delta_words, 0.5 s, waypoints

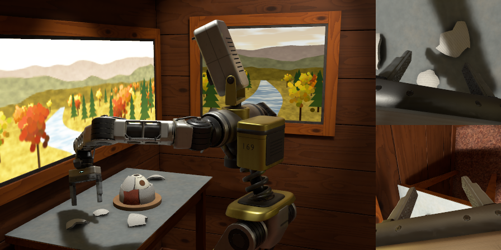R 29 505 2109, -45 82 34, 86 51 -9, 83. L -380 555 1467, 11 92 -38, -95 21 22, 95. Base. Camera 631, 0 18 98, 100 1 0

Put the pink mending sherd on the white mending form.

R right 0 L left 33 down 2 near 43 tipnear 15 ccw 6 tipleft 7 B500500500
